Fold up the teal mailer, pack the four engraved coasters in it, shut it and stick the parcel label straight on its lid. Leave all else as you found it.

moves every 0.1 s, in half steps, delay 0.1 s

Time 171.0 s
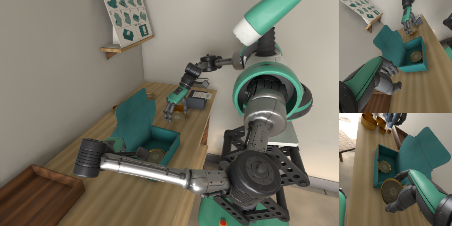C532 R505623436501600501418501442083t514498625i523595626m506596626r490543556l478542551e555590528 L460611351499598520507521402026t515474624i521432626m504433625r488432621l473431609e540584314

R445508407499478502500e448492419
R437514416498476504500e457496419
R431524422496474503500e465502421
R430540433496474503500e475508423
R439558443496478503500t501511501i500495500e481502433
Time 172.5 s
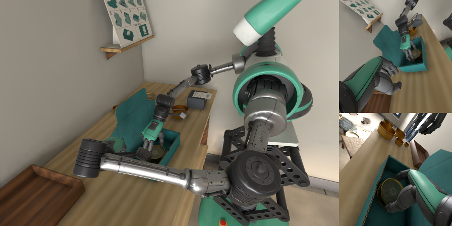C532 R481647403499600499442499419084t515497624i524596626m506596625r490543556l478542551e541595494 L460611351499598521507521402026t515474624i521432626m504433625r488432621l473431609e540584314

R503520499t500498500i500502500m500502500
Rt500497500i500504500m500504500r500499501l500500501
Rt500493499i500505500m500507500r500498502l500499502
Rt500493499i500507499m500507500r500499504l500499503
R499500502m500505500r500497504l501498506
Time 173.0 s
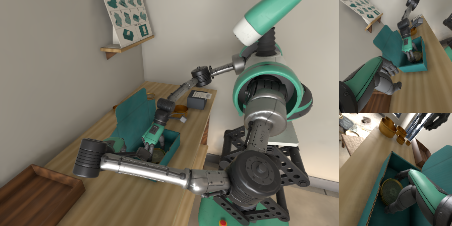C532 R481650403499600499442499419094t515493624i524601626m506601626r490542557l478541552e542596494 L460611351499598521507521402026t515474624i521432626m504433625r488432621l473431609e540584314

R499488502r500499506l501500504
R500470500r500500504l500500503
R500448500r500500504l500500502
R502432501r500500502e488460507
R502420501r500500502e483436512
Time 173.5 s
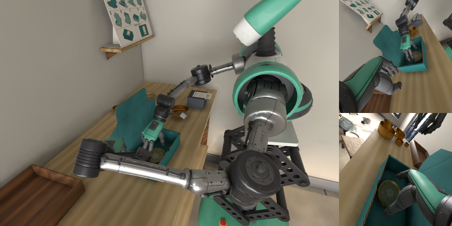C532 R481642403499600499442498419096t515488623i524604625m506606626r490540564l478540558e540591496 L460611351499598521507521402026t515474624i521432626m504433625r488432621l473431609e540584314

R506418505l501500501e486436515
R534440530501506498500r500500501
R562464559501512498500
R575478579501514498500l500499501
R574484585502512496500
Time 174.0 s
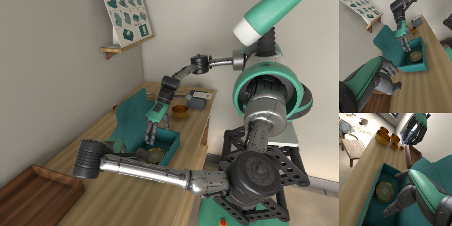C532 R488626409499600499438499422096t515488623i524604625m506606626r490540566l479540559e540582506 L460611351499598521507521402026t515474624i521432626m504433625r488432621l473431609e540584314

R564490591
R556496596503502499500
R549502600
R546504602
R543504603
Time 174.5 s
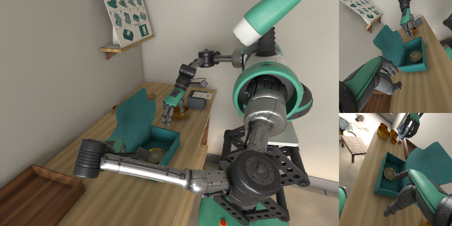C532 R504623434499600500433499425096t515488623i524604625m506606626r490540566l478539560e555582531 L460611351499598521507521402026t515474624i521432626m504433625r488432621l473431609e540584314

R540504604
R531504604501504498500
R515504605501508498500
R491506605501520498500
R468506602501532498500e554484522
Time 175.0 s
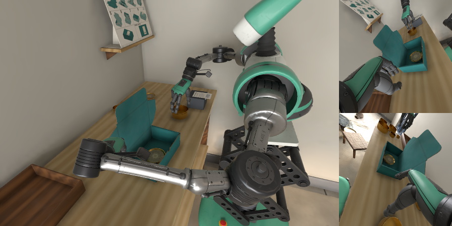C532 R513623463499600500431499427096t515488623i524604625m506606626r490540566l478539560e580581549 L460611351499598521507521402026t515474624i521432626m504433625r488432621l473431609e540584314

R454504600501536498500e536486513
R447504599501538498500e524488510
R446504596500538500500
R445502595500538500500
R444502597500538500500
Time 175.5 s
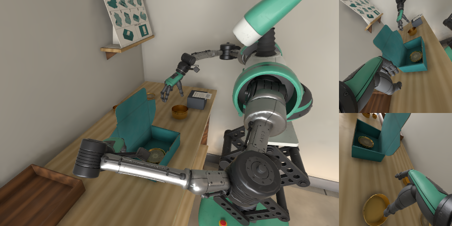C532 R501623490500600500411500454096t515488623i524604625m506606626r490540566l478539560e590578553 L460611351499598521507521402026t515474624i521432626m504433625r488432621l473431609e539585314

R446504596502536501500
R446504596502536501500
R446502596502538501500
R446502596502538501500e480494495
R446502596502538501500e475492492
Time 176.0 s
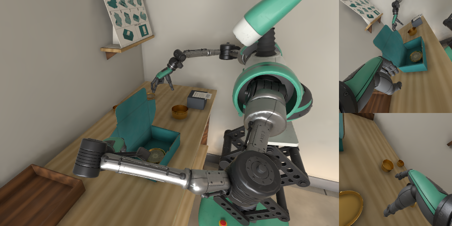C532 R486624516501600499401501487096t515488623i524604625m506606626r490540566l478539560e589578553 L460611351499598521507521402026t515474624i521432626m504433625r488432621l473431609e540585314

R445502595500538500500
R445504595499538502500
R445504595501536503500
R445504595502536501500
R446508592502538501500
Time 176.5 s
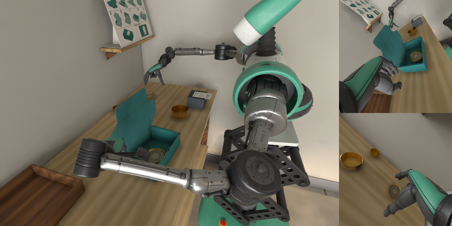C532 R471624542500600499402501522096t515488623i524604625m506606626r490540566l478539560e580578549 L460611351499598521507521402026t515474624i521432626m504433625r488432621l473431609e540584314

R453522582502536501500
R469556554502522501500
R483584525504508502500e479524483
R494564508e490516493
R499524502502500501500
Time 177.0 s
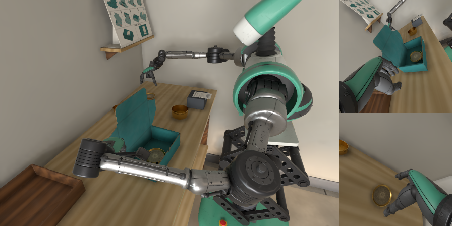C532 R462635560501600499411501545096t515488623i524604625m506606626r490540566l478539560e568581542 L460611351499598521507521402026t515474624i521432626m504433625r488432621l473431609e540584314

hold
hold
hold
hold
R496532498
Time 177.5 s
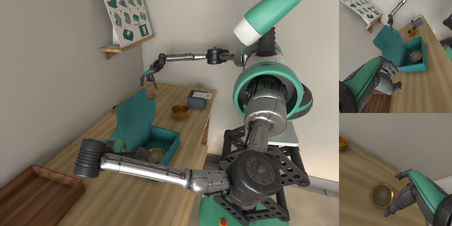C532 R461637560500600500411500545096t515488623i524604625m506606626r490540566l478539560e568582542 L460611351499598521507521402026t515474624i521432626m504433625r488432621l473431609e540584314

R495560496501500503500
R498566495
R497554496
R498540499
R501530498
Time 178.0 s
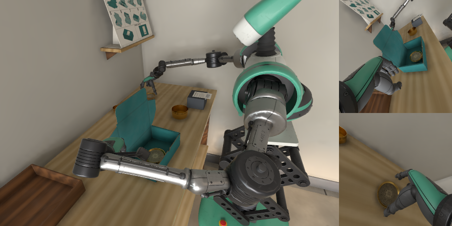C532 R461649559499600500411499545096t515488623i524604625m506606626r490540566l478539560e566587540 L460611351499598521507521402026t515474624i521432626m504433625r488432621l473431609e540584314

R500526500
R500526500
R500516500
hold
hold
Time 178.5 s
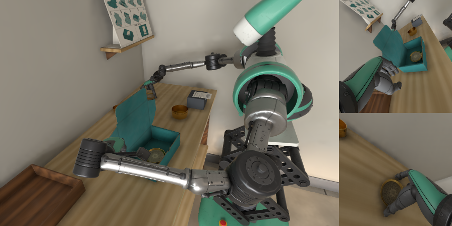C532 R460655559498600501411498545096t515488623i524604625m506606625r490540566l478539560e566590538 L460611351499598521507521402026t515474624i521432626m504433625r488432621l473431609e540584314

hold
R502506501t500505501i500495500m500495500
Rt500511501i500490500m500489500
Rt500509501m500488500
Rt500508501i500498499m500494501
Rt500503501
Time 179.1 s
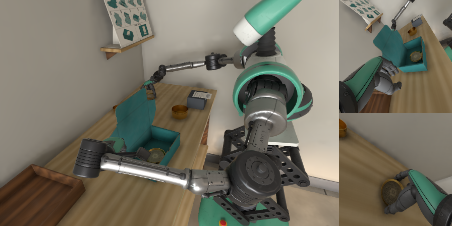C532 R460655559499600501411498545087t515494624i524594625m506598625r490540566l478539560e566589538 L460611351499598521507521402026t515474624i521432626m504433625r488432621l473431609e540584314

Rt500508501i500499500m500497500l501500499
Rt501512501i500496500m500495500r500500497l501500498
R501506503t501515502i500495501m500493500l501500497
Rr500500497
Rt500514501i500493501m500493500r500500497l501500497
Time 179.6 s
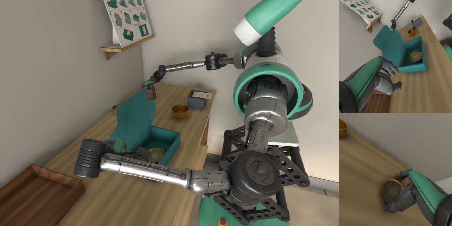C532 R461655559499600500410499545083t515497625i524595626m506597625r490540563l479539557e566589538 L460611351499598521507521402026t515474624i521432626m504433625r488432621l473431609e540584314

Rr500500497
Rr500500497l500500498
Rr500500497l500500498
R502504501
R502502501r500501497l500501498
R500496500
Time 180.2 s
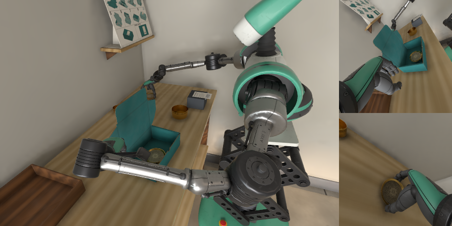C532 R461655559499600500411499545083t515498624i524594626m506596625r490540559l479539553e566589538 L460611351499598521507521402026t515474624i521432626m504433625r488432621l473431609e540584314

R500484500
R500454500r499501499l500501499
R501428498e511464519
R504406495
R508400488500498500500r500502499l500501499
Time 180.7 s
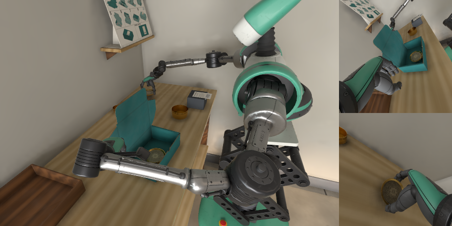C532 R460646559499600501411499545083t515498624i524594626m506596625r490541557l478541552e567585541 L460611351499598521507521402026t515474624i521432626m504433625r488432621l473431609e539584314

R522420464500486500500
R537448438501474498500
R548472419501466498500
R554488408498462499500e550492525
R557498401498462499500e548492521
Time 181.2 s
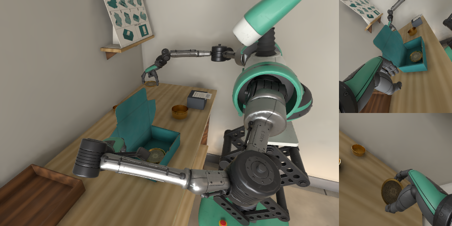C532 R467627547499600501405498530083t515498624i524594626m506596625r490543556l478542551e577579548 L460611351499598521507521402026t515474624i521432626m504433625r488432621l473431609e540584314

R557498401499462497500
R557498401499460497500
R555496400498460499500
R557498401498462499500
R557498401499462497500
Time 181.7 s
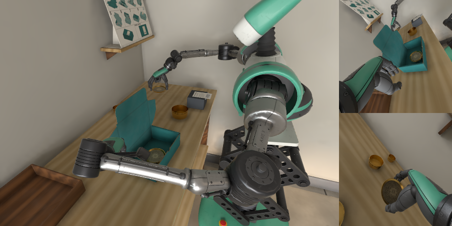C532 R484626518499600501400499491083t515498624i524594626m506596625r490543556l478542551e589578552 L460611351499598521507521402026t515474624i521432626m504433625r488432621l473431609e540584314

R555498400499460497500
R555498400498460499500e505494503
R557498401498462499500
R557498401500462500500
R557498401501460498500
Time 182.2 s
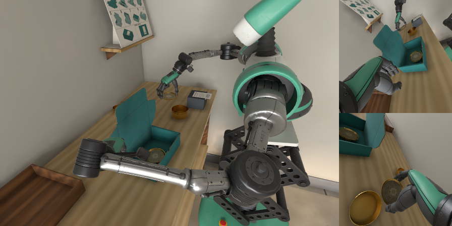C532 R500624492499600500410499457083t515498624i524594626m506596625r490543556l478542551e590578553 L460611351499598521507521402026t515474624i521432626m504433625r488432621l473431609e540584314

R554496402499460497500
R551496400498462499500
R544498401498464499500
R523500398498474499500e434504472
R498500394498484499500e414502458
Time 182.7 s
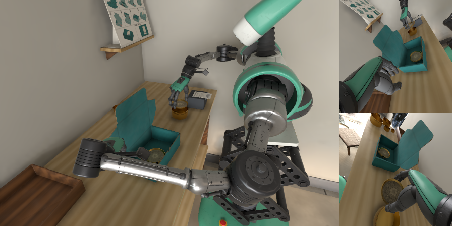C532 R513623465500600500430500428083t515498624i524594626m506596625r490543556l478542551e579580548 L460611351499598521507521402026t515474624i521432626m504433625r488432621l473431609e540584314

R476500395
R464500396
R459500398500500500500
R456500398
R452504399e427498413
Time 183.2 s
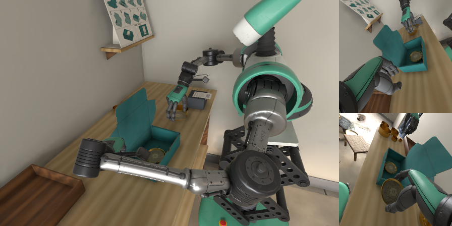C532 R506623439501600500434501425083t515498624i524594626m506596625r490543556l478542551e558582534 L460611351499598520507520402026t515474624i521432626m504433625r488432621l473431609e540584314

R448506401e436496411
R440512408499496502500e448502410
R432522416496490503500e457508410
R428534425496488503500e467512413
R431548435496488503500e478518418
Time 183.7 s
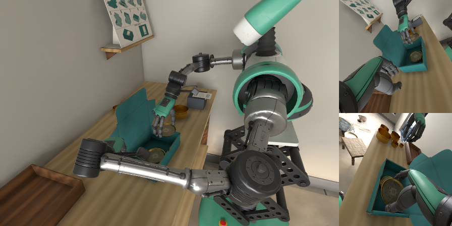C532 R491626413501600500437501422083t515498624i524594626m506596625r490543556l478542551e542583509 L460611351499598521507521402026t515474624i521432626m504433625r488432621l473431609e540584314

R453574459
R477592484498498504500
R492566498
R498526504
hold
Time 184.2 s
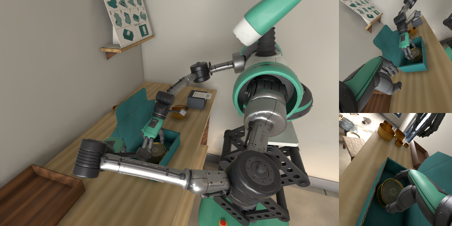C532 R481643402500600499442500419082t515498624i524595626m506596625r490543556l478542551e540590495 L460611351499598521507521402026t515474624i521432626m504433625r488432621l473431609e540584314

Rt502513501i499494500
hold
hold
R499518502t500507501i500497501m500497501
R500532500t499500500i500500501m501500500
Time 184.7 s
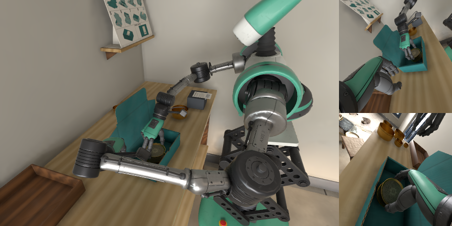C532 R481643403499600499442499419082t516498624i524595625m506596625r490543556l478542551e540591495 L460611351499598521507521402026t515474624i521432626m504433625r488432621l473431609e540584314

R500530500t499499500i500501500m500501500
R500520500t499498500i500501500m500501500
Rt499498500i500502500m500502500
R502504501t500498500i500503500m500503500
Rt500493499i500504500m500508500r500498504l500499503
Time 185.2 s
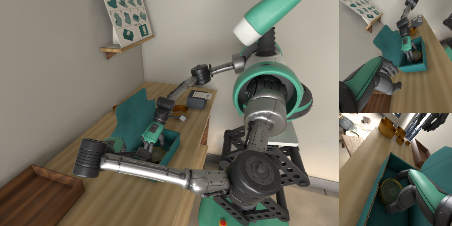C532 R481649403499600499442499419088t515495624i524598625m506599625r490543556l478542551e541594494 L460611351499598521507521402026t515474624i521432626m504433625r488432621l473431609e540584314

R500500500t500493499i500506499r500499504
R500488500i500506499m500505500r500498507l501498506
R500472500r500500504l501500504
R500454500r500500503l500500503e492472507
R502438501r500500502l500500502e489464508
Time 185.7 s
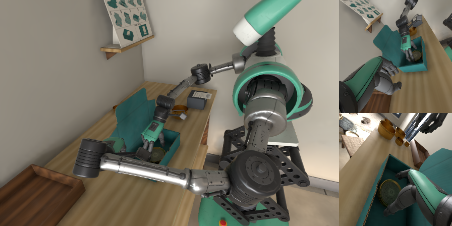C532 R481646403499600499442499419096t515488623i524606624m506606625r490541562l478540556e540592495 L460611351499598521507521402026t515474624i521432626m504433625r488432621l473431609e540584314

R502426501r500500502e490462506
R503422508500502500500e491452514
R512434539498510504500r500499501l501500501e504456551
R524450574495522506500r500499501e521472588
R530458593494526508500
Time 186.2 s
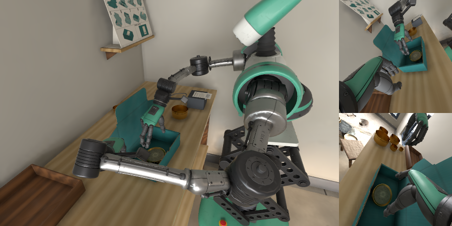C532 R483625408497600498437496422096t515488623i524606624m506606625r490541565l479540559e540581507 L460611351499598521507521402026t515474624i521432626m504433625r488432621l473431609e540584314

R531458595494528508500r500500501l500499501
R530458593494528508500
R531460591496528509500
R530460593496526509500e558484577
R530460593494526508500e564482574
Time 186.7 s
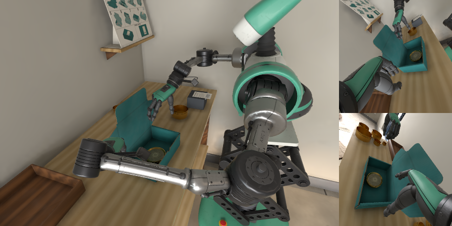C532 R490613433486599494420485442096t515488623i524606624m506606625r490540566l479539560e554578531 L460611351499598521507521402026t515474624i521432626m504433625r488432621l473431609e540584314

R530460593494528508500
R530460593496528509500
R530460593494528508500
R530460593494528508500
R530460593495528506500e585478546
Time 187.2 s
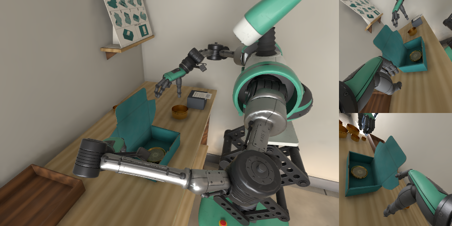C532 R497602456476597492411475463096t515488623i524606624m506606625r490540566l479539560e570576544 L460611351499598521507521402026t515474624i521432626m504433625r488432621l473431609e540584314

R527462586496526507500
R518478553497516505500
R506494519
hold
hold
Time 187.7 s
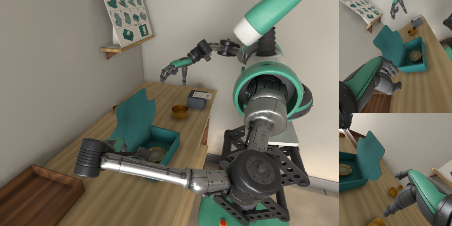C532 R502594473469595493407468480096t515488623i524606624m506606625r490540566l479539560e586572552 L460611351499598521507521402026t515474624i521432626m504433625r488432621l473431609e540584314

hold
B499504499
B498511498
B497519496
B496526494
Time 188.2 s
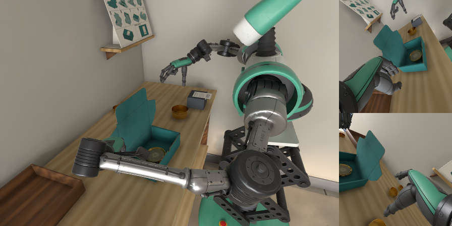C532 R502594472470595493407469480096t515488623i524606624m506606625r490540566l479539560e586572550 L460610351499598520506520402026t515474624i521432626m504433625r488432621l473431609e539584312

B495533493
B494539492
B494544491
B493547490
B492550489
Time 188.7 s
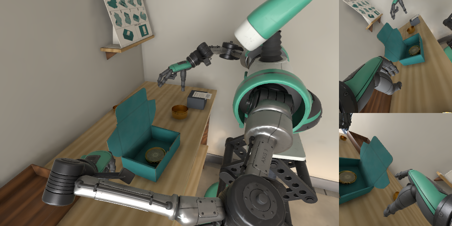C532 R500594456469595494407469483096t515488623i524606624m506606625r490540566l479539560e586572532 L454611335499598520504520402026t515474624i521432626m504433625r488432621l473431609e532584296

B492551489
B493552489
B493551489
B493548490
B493544491
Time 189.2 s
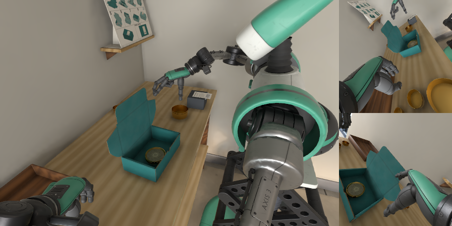C532 R495594430469595496406469487096t515488623i524606624m506606625r490540566l479539560e584572500 L443611312500598521499521402026t515474624i521432626m504433625r488432621l473431609e519584267

B494540491
B495534492
B496527494
B496520496
B498513498
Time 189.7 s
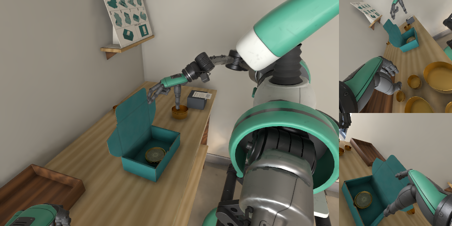C532 R491594414469595497406469489096t515488623i524606624m506606625r490540566l479539560e583572484 L437611298501598521496521402026t515474624i521432626m504433625r488432621l473431609e512584252

hold
hold
hold
hold
hold
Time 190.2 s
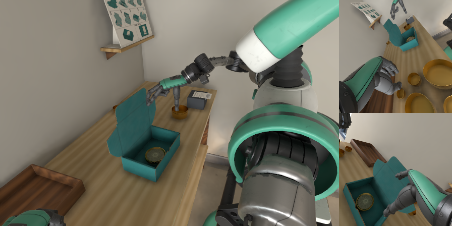C532 R491594413469595496406469490096t515488623i524606624m506606625r490540566l479539560e583572483 L436611297501598521496521402026t515474624i521432626m504433625r488432621l473431609e511584251

hold
hold
hold
hold
Rr500499501
